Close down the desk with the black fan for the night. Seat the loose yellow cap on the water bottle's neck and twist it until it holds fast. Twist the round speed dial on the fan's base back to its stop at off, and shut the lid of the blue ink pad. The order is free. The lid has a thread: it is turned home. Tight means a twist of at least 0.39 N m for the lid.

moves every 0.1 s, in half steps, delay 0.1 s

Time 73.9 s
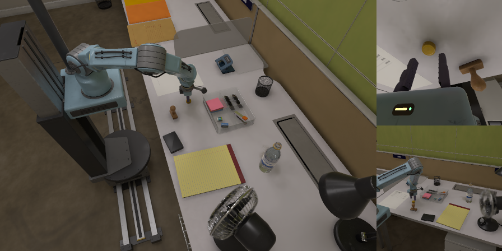C554 R497744464500600500500500400045e467633417

hold
hold
R500510503
R501522506
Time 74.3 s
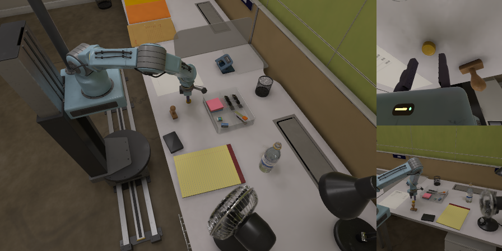C554 R497744464500600500500500400045e467633417

R501532506
R501534506
R501530506
R501522506
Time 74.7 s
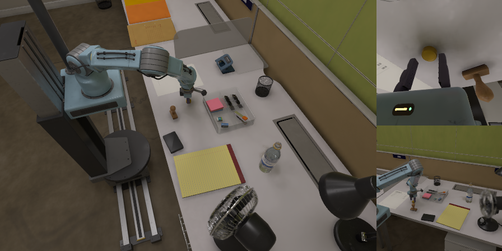C554 R497750465500600500500500400045e470637419

R499512502
hold
hold
hold
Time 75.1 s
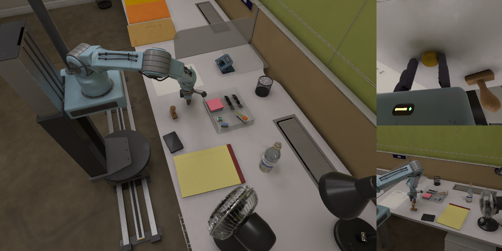C554 R497753466500600500500500400045e471640420

hold
R500500500500500500460
R500500500500500500460
R500500500500500500460
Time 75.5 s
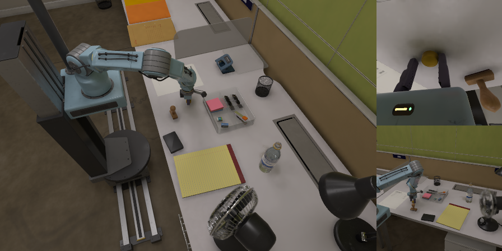C554 R497753466500600500500500400042e471640420

R500500500500500500468
hold
hold
hold
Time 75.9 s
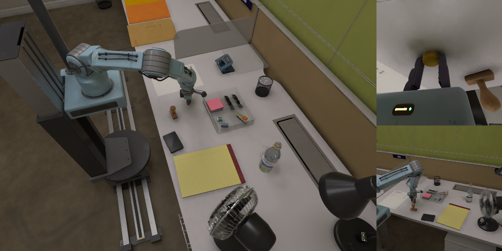C554 R497753466500600500500500400030e471640420

hold
hold
hold
hold
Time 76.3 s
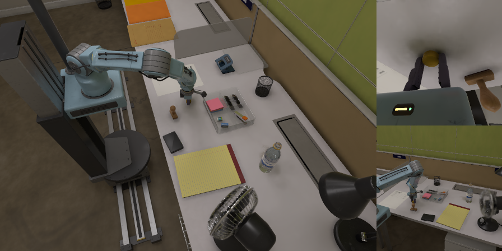C554 R497753466500600500500500400030e471640420

R500486500
R502468501e491480495
R502444501e482462490
R506424502500502500500e476446491
